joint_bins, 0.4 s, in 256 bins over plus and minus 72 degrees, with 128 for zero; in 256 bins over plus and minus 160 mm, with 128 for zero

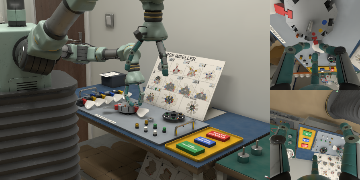R joints -17 133 25 111 -79 93 95, 390 -348 342, 0 0 -100, 0 100 0, 142, tips 0 -82 147, 71 41 147, -71 41 147. L joints 71 25 -72 85 -131 103 59, 549 65 76, -1 -27 -96, 83 54 -16, 28, tips 0 22 147, 22 -12 147, -18 -10 146. Torso joints 356. Base. Camera -177 -1342 584, 43 86 -27, 89 -45 0

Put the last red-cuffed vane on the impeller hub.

128 128 128 128 128 128 128 255 128 128 128 128 128 128 128 128 128 132 149 126 157 129 138 133 50 128 128 128 124 129 128 127 127 128 128 128 128 128
